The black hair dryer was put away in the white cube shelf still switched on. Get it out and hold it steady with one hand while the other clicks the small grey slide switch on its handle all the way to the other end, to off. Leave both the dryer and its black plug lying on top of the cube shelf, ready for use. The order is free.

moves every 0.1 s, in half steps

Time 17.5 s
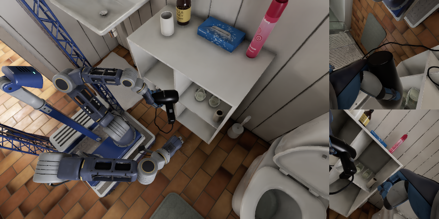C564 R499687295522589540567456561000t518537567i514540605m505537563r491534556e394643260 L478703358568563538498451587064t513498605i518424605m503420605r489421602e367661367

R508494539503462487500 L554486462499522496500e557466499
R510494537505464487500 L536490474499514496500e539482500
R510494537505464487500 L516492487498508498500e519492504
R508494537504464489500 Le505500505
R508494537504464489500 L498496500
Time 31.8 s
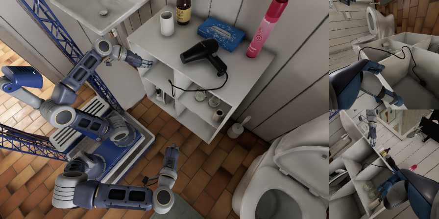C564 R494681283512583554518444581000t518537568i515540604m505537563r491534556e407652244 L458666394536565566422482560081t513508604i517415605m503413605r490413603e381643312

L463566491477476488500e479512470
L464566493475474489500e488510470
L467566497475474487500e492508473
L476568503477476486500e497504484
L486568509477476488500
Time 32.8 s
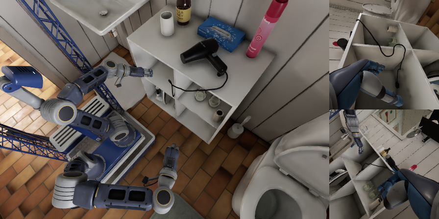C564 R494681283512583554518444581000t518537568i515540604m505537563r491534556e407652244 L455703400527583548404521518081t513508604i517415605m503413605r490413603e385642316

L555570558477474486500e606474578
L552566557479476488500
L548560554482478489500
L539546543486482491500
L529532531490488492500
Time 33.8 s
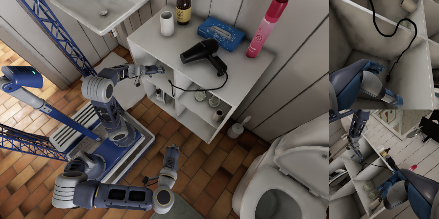C564 R494681283512583554518444581000t518537568i515540604m505537563r491534556e407652244 L470723416527590535406532490081t513508604i517415605m503413605r490413603e421639337

Le510502498
Le520502496
Le525504495
Le529504494
Le538506494
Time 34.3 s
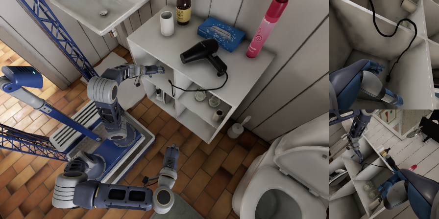C564 R494681283512583554518444581000t518537568i515540604m505537563r491534556e407652244 L470723416527590535406532490081t513508604i517415605m503413605r490413603e426640335

Le547510492
L498500502e558514492
Le564518493
Le546512495
hold
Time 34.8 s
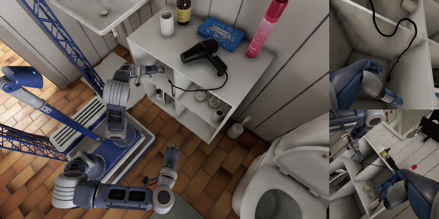C564 R494681283512583554518444581000t518537568i515540604m505537563r491534556e407652244 L470723416527590536406532490081t513508604i517415605m503413605r490413603e440643334

L498498500
hold
hold
L513504512504500497500
L528510525507500494500
L541518539511500492500
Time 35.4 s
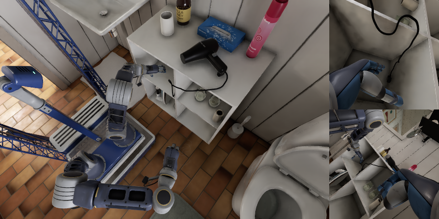C564 R494681283512583554518444581000t518537568i515540604m505537563r491534556e407652244 L473724418529588538407534491081t513508604i517415605m503413605r490413603e444645336

L549524549513502491500
L556528554514502489500
L558528553514502489500
L556526554514500489500
L556526556516500489500
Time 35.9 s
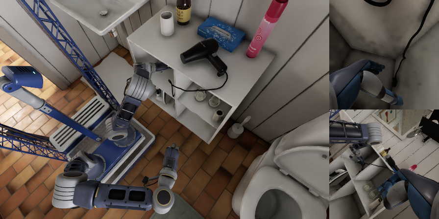C564 R494681283512583554518444581000t518537568i515540604m505537563r491534556e407652244 L488731432537580547410543497081t513508604i517415605m503413605r490413603e461657348

L556526556514502491500
L555524558513502491500
L553520561509500492500
L552518563505500495500
L548514564504500497500
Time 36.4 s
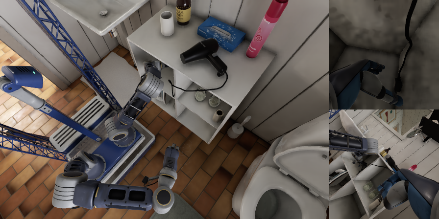C564 R494681283512583554518444581000t518537568i515540604m505537563r491534556e407652244 L503737448543573554413550502081t513508604i517415605m503413605r490413603e471671359

L543512563
L533508550
L521506534
L510502518
hold
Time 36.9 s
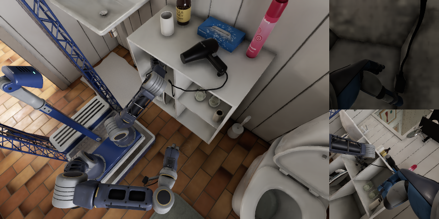C564 R494681283512583554518444581000t518537568i515540604m505537563r491534556e407652244 L512740459543572555413550502081t513508604i517415605m503413605r490413603e474679367

hold
hold
L500502502497504507500t500493501i500509500m500510500r500510500
L503506505493508514500
L504510509491508518500t500494500i500502499m500504499r500503499
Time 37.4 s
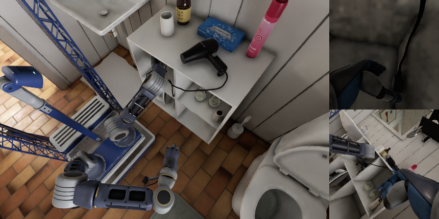C564 R494681283512583554518444581000t518537568i515540604m505537563r491534556e407652244 L512741460540576551410544504067t513502605i517423606m503422605r490421603e474680368

L504510509489508518500t500496500i500501500m500503500r500502499
L506512507489510518500t499500500i501500500m500501500
L506512507489510518500t500488501i500509500m500506500
L504512509489510518500t500498500i500501500m500501500
L504510509489508518500t501485500i500506501m500504500
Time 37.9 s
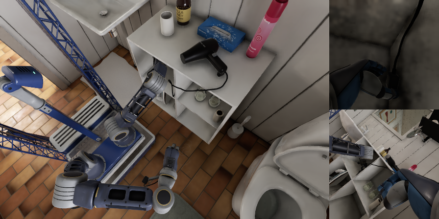C564 R494681283512583554518444581000t518537568i515540604m505537563r491534556e407652244 L513745462529587540404528508057t513494605i518426606m503425605r490422602e473684372

L506512507489508518500t500504499i500497500m500498500
L506512507491510516500
L504510509491510516500i500496499
L504508507491508514500
L503506504496504509500
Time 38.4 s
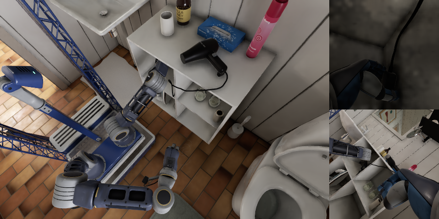C564 R494681283512583554518444581000t518537568i515540604m505537563r491534556e407652244 L515748464518593531402515514061t513497604i518423605m503423605r490422602e473690377

hold
Lt500502500
hold
Lt500495500i500505500m500505500r500506500
hold
Li500505500m500505500r500506500
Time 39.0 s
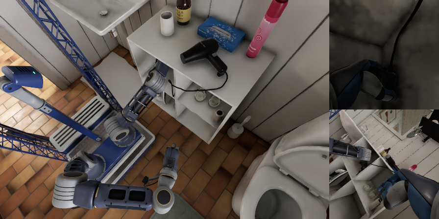C564 R494681283512583554518444581000t518537568i515540604m505537563r491534556e407652244 L515748464517593531402513514056t512496604i518428605m503427605r490427602e473690377

Lt501494500i500505500m500505500r500506500
L500502500i500505500m500505500
Lt501494500i500505500m500505500r500505500
Lt501494500i500505500m500505500r500505500
Lt501494500i500505500m500505500r500505500
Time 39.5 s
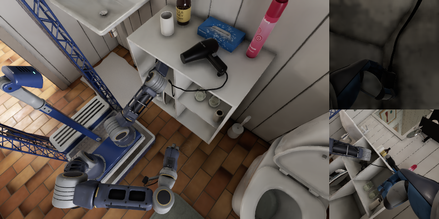C564 R494681283512583554518444581000t518537568i515540604m505537563r491534556e407652244 L514748464517593531402513514043t511490604i518435605m504435605r490435602e473690378

Lt501495500i500505500m500505500r500505500
Lt501495500i500501500m500505500r500504500
Lt501500500i500499500m500505500r500504500
Lm500505500r500504500
Lm500505500r500504500
Lt502487499i500507499m500502499
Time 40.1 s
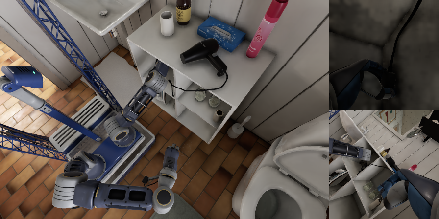C564 R494681283512583554518444581000t518537568i515540604m505537563r491534556e407652244 L515748464518593531402514514038t511490604i518436605m504442606r490442602e473690377

Lt504464490i499520495m500508496
Lt508448474i499530489m500514493
Lt509447468i499532486m501518492
Lt509447467i501535485m501521491r500509497
Lt509448468m501522491
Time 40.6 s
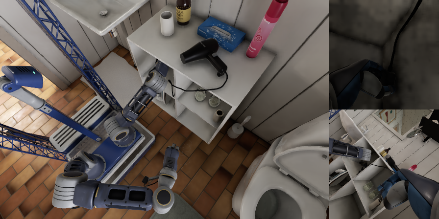C564 R494681283512583554518444581000t518537568i515540604m505537563r491534556e407652244 L515749464517593531402514514031t512483604i518438605m504441605r490443602e473690377

Lt508450470i499533485m500521491
Li499533486
L496500499t509447466i499534485r501508498
L485498485500498498500e507490484
L471498469500494498500
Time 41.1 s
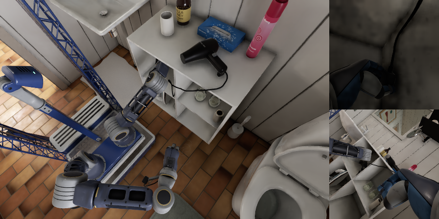C564 R494681283512583554518444581000t518537568i515540604m505537563r491534556e407652244 L513749461517593531402514513031t511484604i517439605m502442605r489444602e474690376

L457498452500492498500
L450498443498492498500
L446498437498492498500
L444498438500492500500e501456447
L444498438500492500500
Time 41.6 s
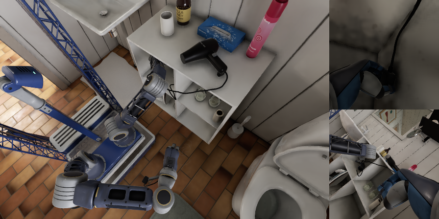C564 R494681283512583554518444581000t518537568i515540604m505537563r491534556e407652244 L500749447515593532401514506031t511484604i517439605m502442605r489444602e475678363

L444498438500492500500
L441498441500492498500
L439498443500494498500
L434496448e482468473
L433496451498498500500t510448467i499535484m502521490r501510497
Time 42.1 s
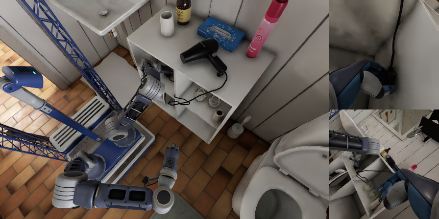C564 R494681283512583554518444581000t518537568i515540604m505537563r491534556e407652244 L485748432514593533401514501031t511483604i517438605m502442605r489444602e471668353

L429496453
L428498456
L426498458
L426496458500502500500
L426496458e474478501
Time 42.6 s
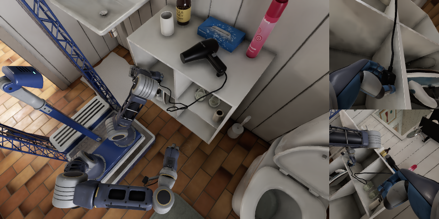C564 R494681283512583554518444581000t518537568i515540604m505537563r491534556e407652244 L468748421513593533401514501031t512484604i517438605m501442605r489444602e465661351

L426496458500502498500
L426496458
L428494458
L430480455
L440458457500502500500t504449466i499535484m504519492r501508498e452462467
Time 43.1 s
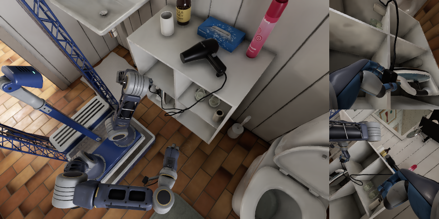C564 R494681283512583554518444581000t518537568i515540604m505537563r491534556e407652244 L449746410514593533401515502029t518482604i517438605m501443605r489447602e456654350

L467428466500504500500e454456434
L491402475498504500500e459458410
L502388479498504500500e479474406
R498498500 L506388480500504500500m500520491r500501500e506494419
L507388482500504500500r500499500e523508434
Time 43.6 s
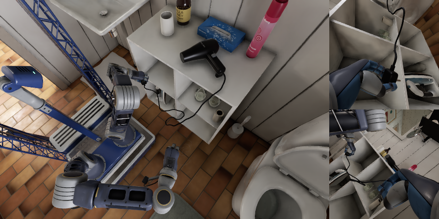C564 R494681283512583554518444581000t518537568i515540604m505537563r491534556e407652244 L448719403515593532401514505029t518482604i519438605m505442606r489449602e449646329

L507386482500504500500e526512448
L507386482500504498500e520512459
L507388482500504498500r501504499e514508469
L507388482500504500500m499521490r501506498e507504474
L507388482500504500500r501504499e500500480
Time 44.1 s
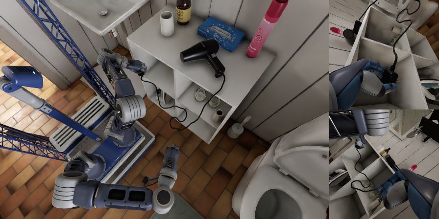C564 R494681283512583554518444581000t518537568i515540604m505537563r491534556e407652244 L450689398516593532401514509029t516482604i519438606m503442606r489449601e454649318

L506388480498504498500r501500500
L506388480498504498500e467486480
L507388482500504500500m502519491e460482486
L507388484500504500500r501502500e464484495
L518390488500506498500e453480499
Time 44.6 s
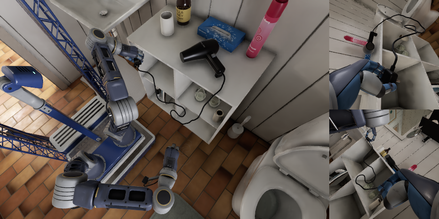C564 R494681283512583554518444581000t518537568i515540604m505537563r491534556e407652244 L453660393517594530402514512029t516482604i518438605m502442605r490449602e448646315

L532398496500506498500e450480506
L555418511500508500500r500497500
L577442527500508500500
L590470539500508498500r501500500
L593492544502508498500r501506498
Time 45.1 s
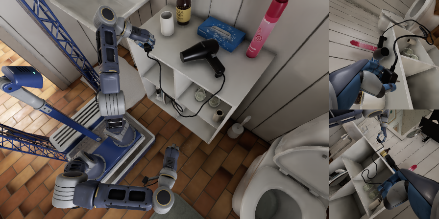C564 R494681283512583554518444581000t518537568i515540604m505537563r491534556e407652244 L471644398519594529403514519029t515482604i518438605m502442605r489448602e437642321

L591504545502508498500
L588506543502506500500r501503499
L589508547502506500500r501501500
L592512551502508498500
L581524545500506498500
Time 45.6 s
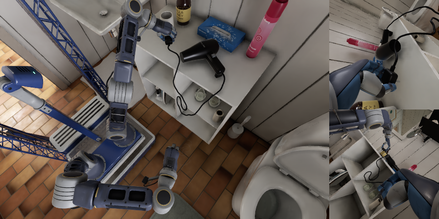C564 R494681283512583554518444581000t518537568i515540604m505537563r491534556e407652244 L496646410521593528404514525029t515482604i518438605m502442605r489448602e443645337

L557538531500504500500
L532544518
L514540507500502498500
L503528504r501500500
L498512500t503453472i498531487m502518493
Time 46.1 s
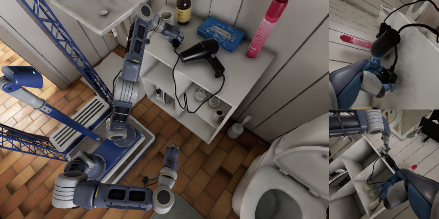C564 R494681283512583554518444581000t518537568i515540604m505537563r491534556e407652244 L502655413523593528405515527029t514481604i519438605m502441605r489447602e448647339

Lt502458479i498527490m502516494
L498506502t505455474i498530488m502519493r501505498
Lt509451469i498533486m502521491r501508497
Lt510450466i500534485m502522490
Lr502508497
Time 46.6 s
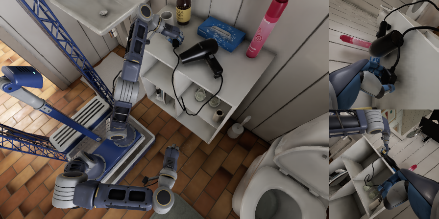C564 R494681283512583554518444581000t518537568i515540604m505537563r491534556e407652244 L502655413523593528405515527029t511481604i519439605m504440606r489449601e448647339

Lm500523490r501505499
Lm500524489r501500500
Lm501523490r501499501
Lt510450466r501497501
Lr501500500
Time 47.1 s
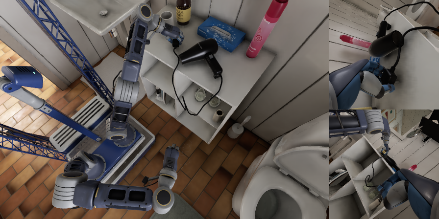C564 R494681283512583554518444581000t518537568i515540604m505537563r491534556e407652244 L502655413523593528405515527029t511481604i519438605m502440606r489448602e448647339

hold
hold
hold
hold
Lt506467487i499520494m501513496
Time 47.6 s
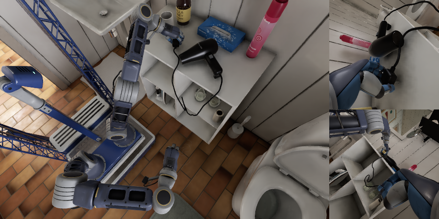C564 R494681283512583554518444581000t518537568i515540604m505537563r491534556e407652244 L502655413523593528405515527029t511481604i519438605m501440606r489448602e448647339

Lt501497500i500502500m500502500r500501500
Lt500502500i500498500m500498500r500498500
Lt500503500i500496500m500496500r500495500
Lt501510499i499492500m500492499r500485500
Lt501517500i499485500m501485499r500479500
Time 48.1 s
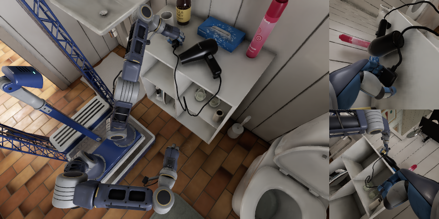C564 R494681283512583554518444581000t518537568i515540604m505537563r491534556e407652244 L503656413522593528405515527045t512489604i519431606m501433606r489438602e448647339

Lt501515499i499489499m501489499r500485500
Lt501506500i499494499m501496499r500491500
Lt501498501i500502500m501501500r500497500
Lt500496501i500504500
hold
